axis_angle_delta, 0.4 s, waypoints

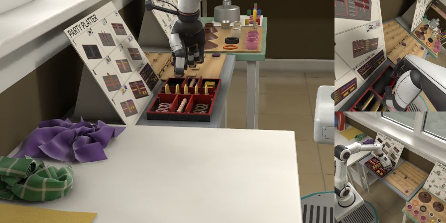R 593 60 774, -3 30 -95, 28 -91 -30, 18, tips 24 39 156, 24 95 157, 8 62 105, -14 57 94, -30 56 84. Base. Camera 168 1582 1266, 27 -89 -35, -96 -28 -4

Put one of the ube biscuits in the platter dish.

position: -1.3 -2.1 0.0; rotation: -0.01 -0.16 0.99 25.1; gripper: 1.8; thumb: 0.0 0.0 -0.1; index: 0.0 0.0 0.0; middle: 0.0 0.0 0.0; ring: 0.0 0.0 -0.1; little: 0.0 0.0 0.0
